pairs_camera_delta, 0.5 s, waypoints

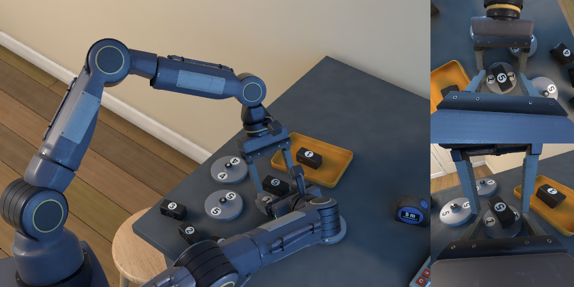R 147 121 1669, -32 -14 94, 89 -38 25, 89. L 137 86 1646, 29 92 27, -92 35 -21, 73. Camera 2162, -11 -70 -70

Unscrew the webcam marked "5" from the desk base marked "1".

R: position x=+0 y=+0 z=-1 rotation rx=+0.1 ry=-0.1 rz=+0.0 grip=-15 | L: position x=+2 y=+5 z=+4 rotation rx=+5.0 ry=+33.8 rz=+34.3
